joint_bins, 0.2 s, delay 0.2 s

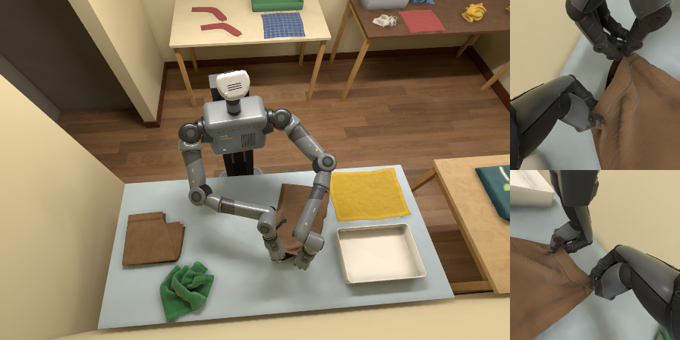R joints 55 13 -56 79 23 -74 56, 640 92 106, 0 0 -100, 98 21 0, 0, tips 18 44 121, 24 55 124, 6 54 123, -13 50 121. L joints 63 48 -69 74 79 -60 2, 670 203 55, -25 17 -95, -78 55 30, 3, tips 17 -32 125, 24 -51 125, 6 -53 126, -13 -49 121. Torso joints 658. Base. Camera 811 -45 1329, -46 8 -88, 19 98 0

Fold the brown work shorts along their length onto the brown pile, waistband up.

128 128 128 129 128 127 128 0 128 128 128 128 128 128 128 128 128 128 128 128 128 129 128 130 128 127 129 0 128 128 128 128 128 128 128 128 128 128 128 128 128 128 128 128
